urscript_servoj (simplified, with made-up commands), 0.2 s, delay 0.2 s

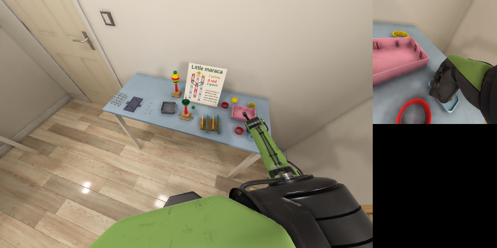R joints 6 36 75 -68 91, 465 -533 3, 21 1 -98, 6 -100 0, 1, tips 18 35 105, 19 57 107, 6 43 72, -10 40 64. Torso joints 749. Base. Head -12 55. Camera 121 -15 713, 56 -12 -82, -21 -98 0
servoj([0.1104, 0.6355, 1.3084, -1.1890, 1.5853])
rq_move(253)
set_thumb([0.018, 0.035, 0.105])
set_index([0.019, 0.057, 0.107])
set_middle([0.006, 0.043, 0.072])
set_ring([-0.010, 0.040, 0.064])
set_torso([0.749])
set_base([0.000, 0.000, 0.0000])
set_head([-0.2097, 0.9587])

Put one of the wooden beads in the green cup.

servoj([0.1146, 0.6447, 1.3470, -1.2557, 1.6143])
rq_move(255)
set_thumb([0.018, 0.037, 0.105])
set_index([0.019, 0.055, 0.106])
set_middle([0.006, 0.044, 0.067])
set_ring([-0.010, 0.040, 0.060])
set_base([0.000, 0.000, -0.0001])
